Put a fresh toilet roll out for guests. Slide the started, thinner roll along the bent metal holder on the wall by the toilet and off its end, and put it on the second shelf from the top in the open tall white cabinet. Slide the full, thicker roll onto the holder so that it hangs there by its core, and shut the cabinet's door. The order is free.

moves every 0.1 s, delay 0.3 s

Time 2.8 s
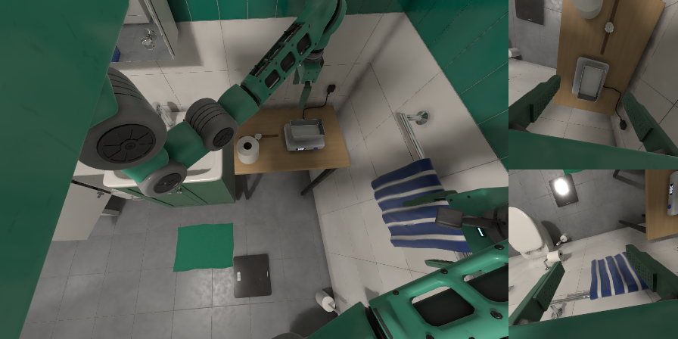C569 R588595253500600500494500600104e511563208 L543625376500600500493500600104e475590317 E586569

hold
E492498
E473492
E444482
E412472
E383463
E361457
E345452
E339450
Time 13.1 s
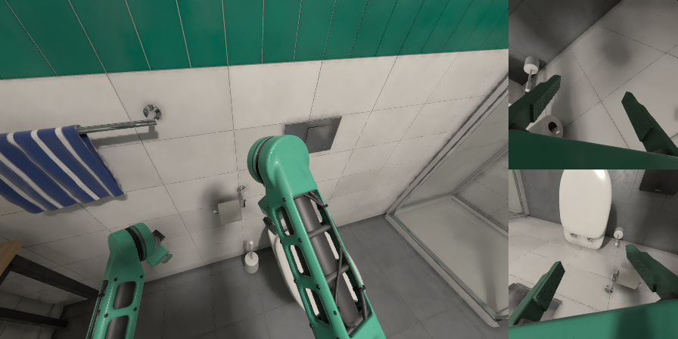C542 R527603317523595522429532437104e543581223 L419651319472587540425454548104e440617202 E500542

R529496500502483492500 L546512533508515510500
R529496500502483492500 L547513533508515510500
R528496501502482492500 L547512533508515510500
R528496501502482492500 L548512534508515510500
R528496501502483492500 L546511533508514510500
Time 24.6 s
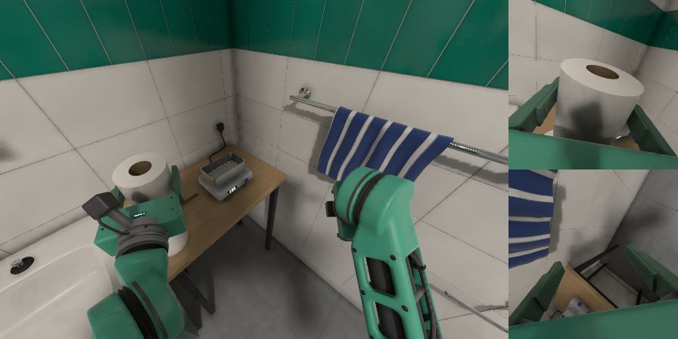C542 R560600318527584548499550413104e555599208 L446562317464501593593500536091e443616186 E500542

B514510571
B514510573
B514510572
B513509567
B511508561
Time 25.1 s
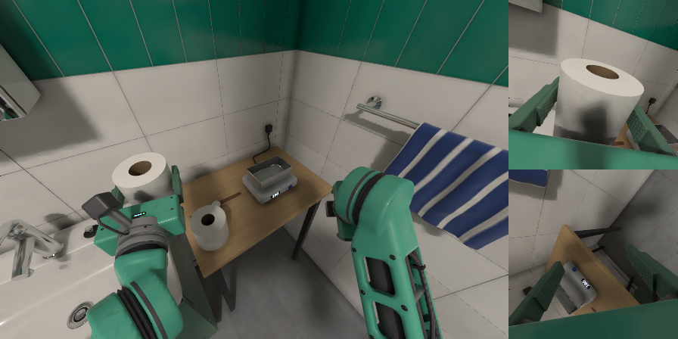C542 R560600318527584548499550413104e556599207 L446562317464500593593500536091e444616186 E500542

B509507549
B507505536
B504503522
hold
hold
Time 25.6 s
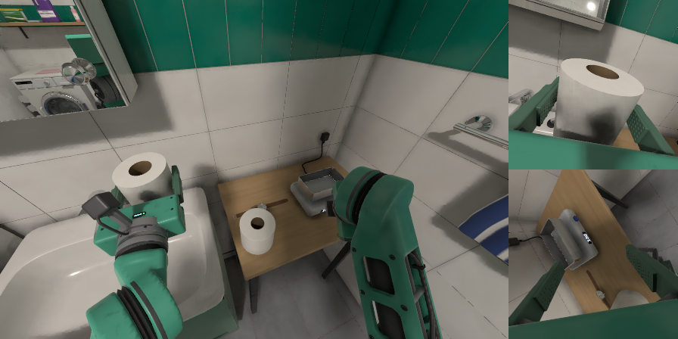C542 R560600318527584548499550413104e556599208 L446562317464500593593500536091e444617186 E500542

hold
hold
hold
hold
hold
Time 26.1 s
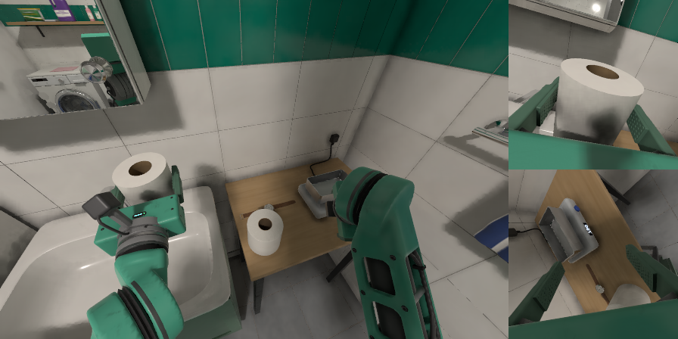C542 R560600318527584548499550413104e555599209 L446562317464500593593500536091e443616185 E500542

R493503499497498501460
R484506499494496501460e496501509 Le500499500
R473510498491494502460e493500514
R465512497488492503500e491500518
R459513496486491504500e490494518
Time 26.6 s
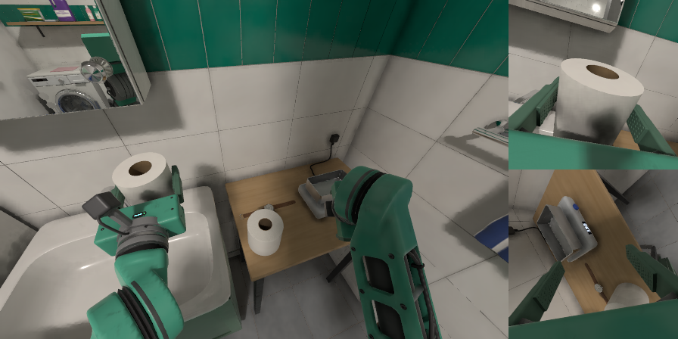C542 R558601318525585546500548412104e555598210 L446562317464500593593500536091e444616185 E500542

R457513496486490505464e490491518
R456512495486489506500e490486514 Le499498498
R456512493486489506500
R458511492486489505500
R460510491487489505500
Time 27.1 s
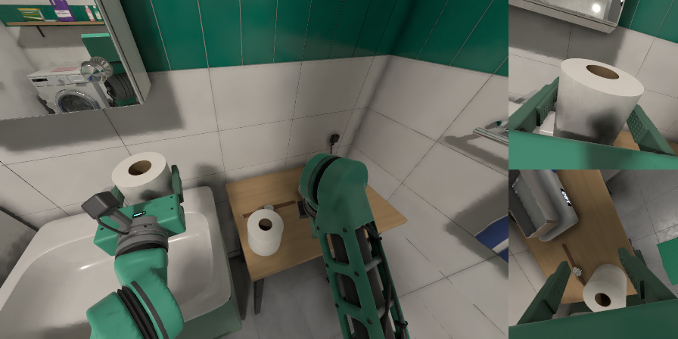C542 R540607316514594530511529405075e551597218 L446562317464500593593500536091e444616185 E500542

R463509490487489505500
R468507491488491504500
R476505493490493503500
R484503495493495502500
R492501496
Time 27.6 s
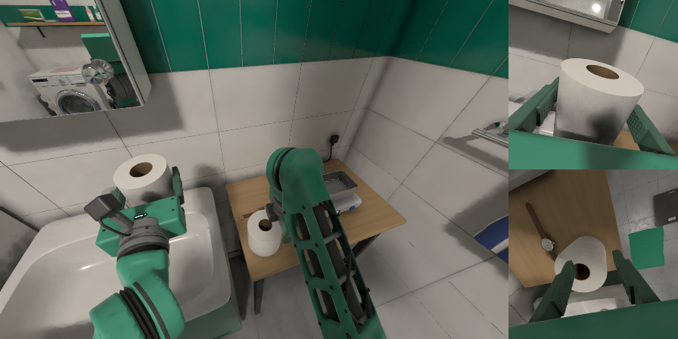C542 R520613312502600509528508404061e546589224 L446563317464500593593500536091e443617185 E500542

R497500498
hold
Re500495500
hold
hold
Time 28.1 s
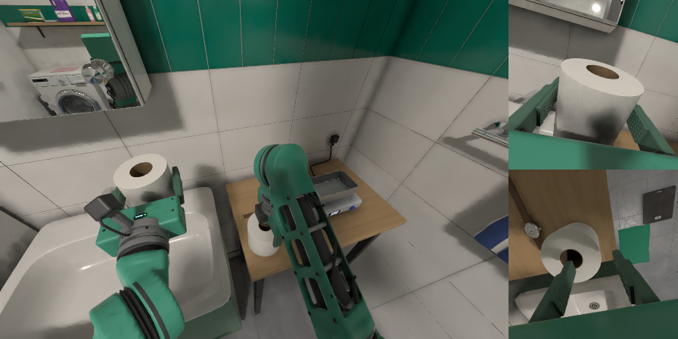C542 R514614310500600500533500406061e543585227 L446563317464500593593500536091e443617185 E500542

hold
R500510501
R499520502499500500500
R499529501
R499529502500500500500
R500528502
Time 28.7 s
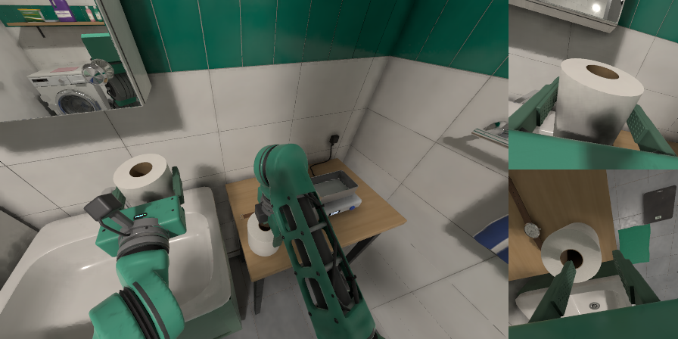C542 R514615310500600501533501406061e543585226 L446563317464500593593500536091e443617185 E500542

R499523501
R499512501
hold
hold
R500500500500500500469
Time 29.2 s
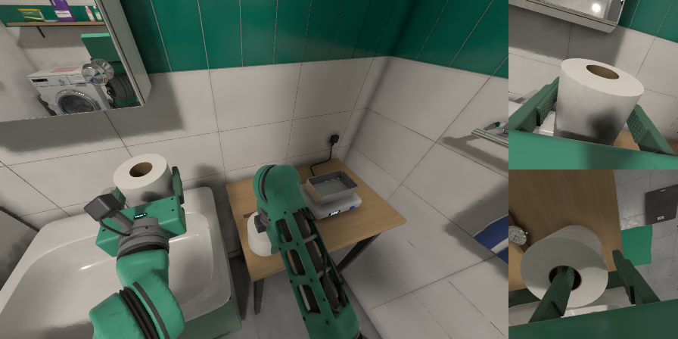C542 R513628311500600500533500406061e543594226 L446563317464500593593500536091e443617185 E500542

hold
R500500500
hold
hold
hold
hold
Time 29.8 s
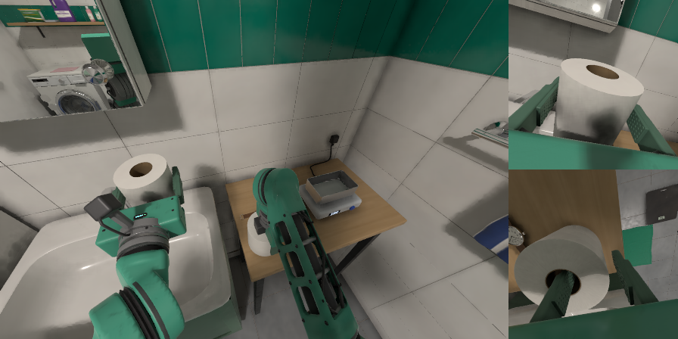C542 R513630311500600500533500406055e543595226 L446563317464500593593500536091e443617185 E500542

hold
R500498500
R500489500500500500491
R502477499501500499500
R511469497503500495500
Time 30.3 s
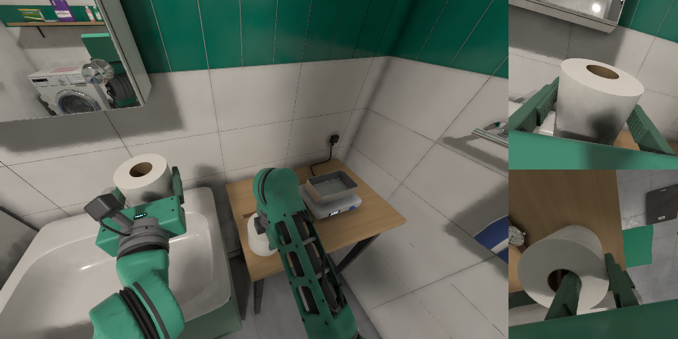C542 R513630311500600500533500406036e543595226 L446563317464500593593500536091e443617185 E500542

R521469492504500490504
R532480488506500485500
R539490485507501482500
R543500484508501481504e507514472 Le500499500
R544500484508501481500e508521473
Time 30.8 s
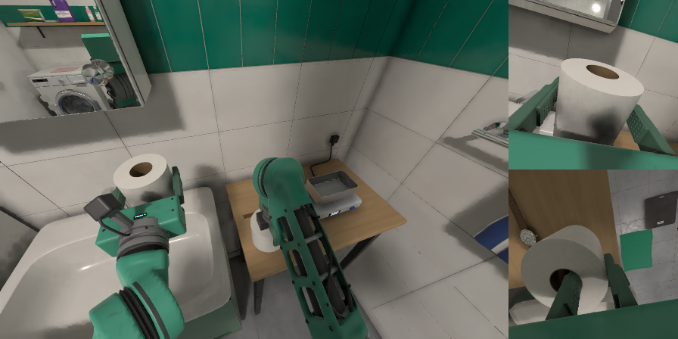C542 R517620310506600503533501406034e544589224 L446563317464500593593500536091e443617185 E500542

R548502483507503480500
R552501482506504480500
R556504481506505480500
R558506479505506480500
R560509478504508480500
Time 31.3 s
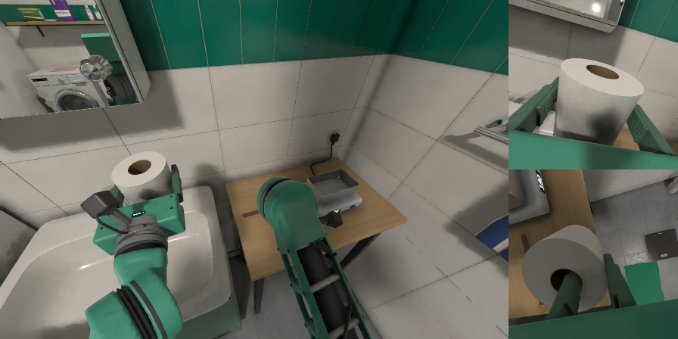C542 R538616302536592515532503405033e547594211 L446561317464500593593500536091e444615185 E500542

R560509478504509481500
R561511478503510482500
R560512477502511483500
R560514476500512484500
R558515476499513485500
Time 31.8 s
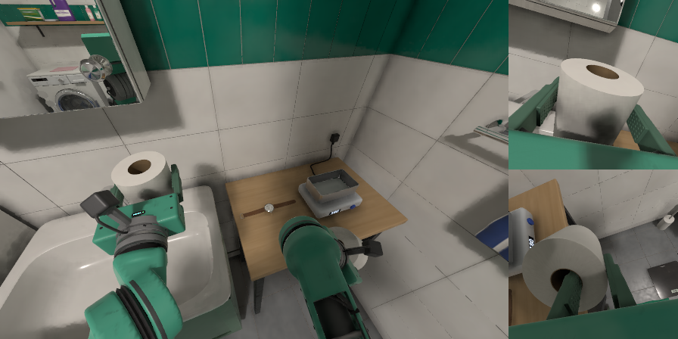C542 R566619292565574517522503403033e554605197 L446561317464500593593500536091e444615185 E500542

R557516475499513486500
R557517474498514486500
R555518472497514487500
R553519472496515487500
R552520471496516488500
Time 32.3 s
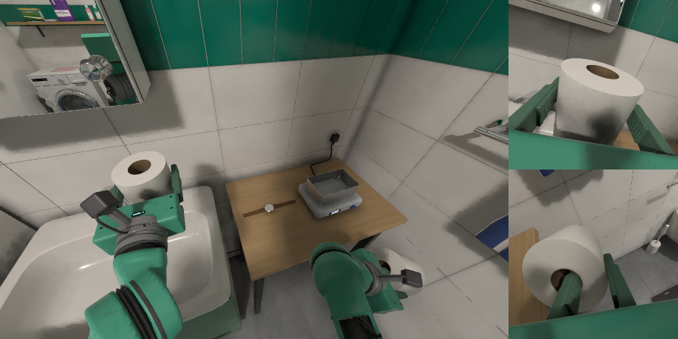C542 R595626280584555502502500400033e558612188 L446561317464500593593500536091e444615185 E500542

R551521470495517488500
R549521469495516489500
R546521468495516489500
R544522466495517489500
R543522465494518490500
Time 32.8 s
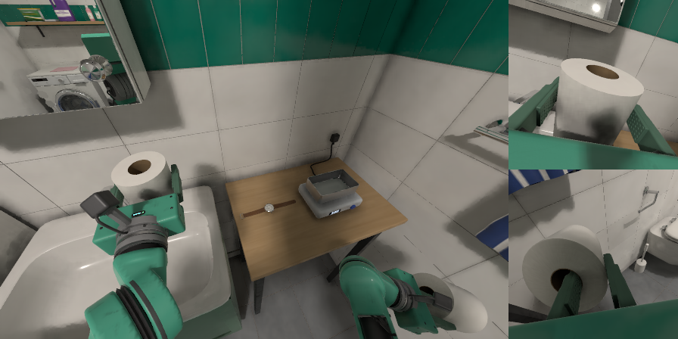C542 R621635266590536475475495403033e560617187 L446561317464500593593500536091e444615185 E500542

R541522465494518491500
R539522464494518491500
R537523463495518492500
R534523462496518493500
R533523459496519493500
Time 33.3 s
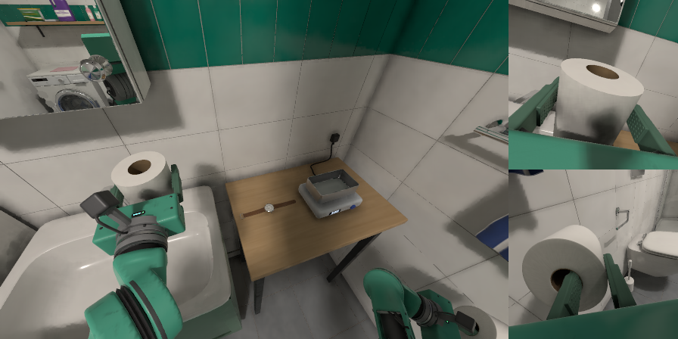C542 R642646249583517447447493416033e564621193 L446561317464500593593500536091e444615185 E500542

R532523458496519494500
R531524456497520495500
R529523455499520496500
R527523453501520497500
R527522453502519497500
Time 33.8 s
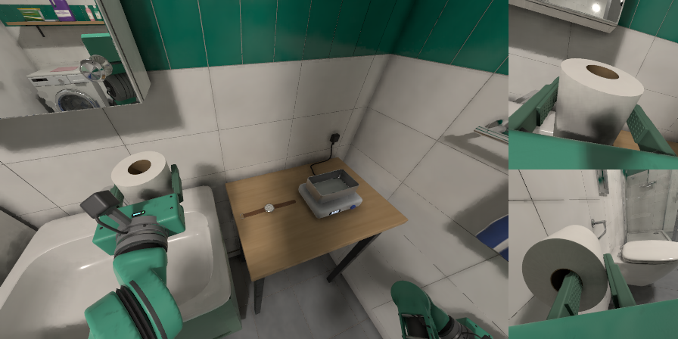C542 R659657229562502422422495438033e574623203 L446561317464500593593500536091e444615185 E500542

R528517458502515498500
R529511465502509499500
R526506474501504500500
R520503482
R512501491
